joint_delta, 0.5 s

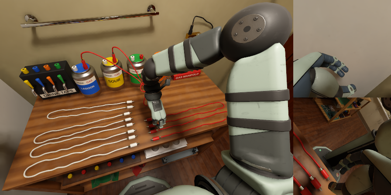R joints 139 10 32 108 35 -68 173, 366 -138 115, 6 7 -100, -99 -8 -6, 26, tips 12 20 104, 20 58 105, 6 59 105, -8 34 55. L joints 156 36 -11 121 37 42 92, 503 503 175, 91 7 -41, 15 -97 18, 27, tips 13 -20 104, 20 -59 105, 5 -59 106, -8 -34 55. Torso joints 594. Base. Head -16 50. Camera 127 -20 583, 62 -18 -77, -28 -96 0

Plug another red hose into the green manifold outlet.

R387557549477542546501499t500500500i500500500m500500500r500500500 L501501499501499501500501t499501500i500500500m500499499r500500500 B500500500
